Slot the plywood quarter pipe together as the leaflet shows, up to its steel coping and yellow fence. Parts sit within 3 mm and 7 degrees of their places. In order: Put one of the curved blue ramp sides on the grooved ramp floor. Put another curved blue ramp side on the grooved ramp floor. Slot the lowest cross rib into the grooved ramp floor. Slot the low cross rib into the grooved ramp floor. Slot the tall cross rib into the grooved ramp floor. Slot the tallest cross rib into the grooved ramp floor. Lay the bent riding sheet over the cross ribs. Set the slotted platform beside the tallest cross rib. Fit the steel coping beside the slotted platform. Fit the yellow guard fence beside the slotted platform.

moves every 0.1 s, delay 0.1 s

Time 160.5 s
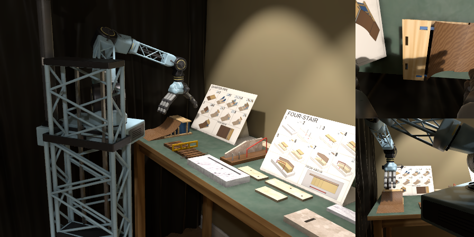C514 R502630819503600501414503449152t500382657i530617661m500618660r470619660e402524767

R501500494t500506506i500494503m500493503r500494503
R502500487t500510508i500491506m500490506r500490506
R504499474t500512510i500489508m500489508r500489508
R507500462t500512509i500488508m500489508r500489508e499487493
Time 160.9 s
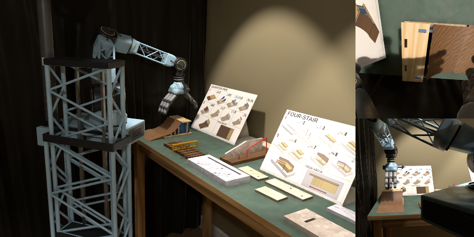C514 R502630817503600501414503449152t500385661i530612664m500612663r470613663e402523767

R509500452500500501500t500511508i500489508m500488508r500489508e500484491
R509500447t500506504i500495504m500495504r500493505e503483490
R510500444t500505503i500496503m500496503r500494504e504482490
R510500444t500504503i500496503m500497503r500496503e506483490
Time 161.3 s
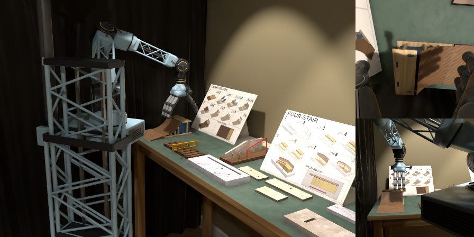C514 R505630798503600501414503449152t500397670i530600672m500600672r470601672e402516763

R510500445499501501500t500504502i500496502m500498501r500497501e509484491
R510500445t500499500i500498501m500498501r500498501
R509500445t500501501
R509500445499501500500
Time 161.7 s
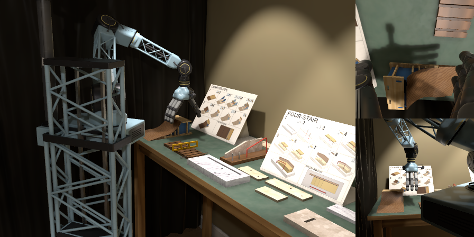C514 R509630775502600501414502449152t500401672i530596675m500598674r470597674e406508758

R510500445t500502501e515487493
R510500445e517489494
R510500445499501501500
R510500445
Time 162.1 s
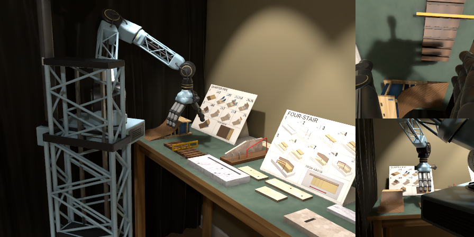C514 R513630752502600501414502450152t500401672i530597675m500597674r470597675e412501754

R510500445
R509500446
R509500446e526493493
R510501447499501501500e529494494
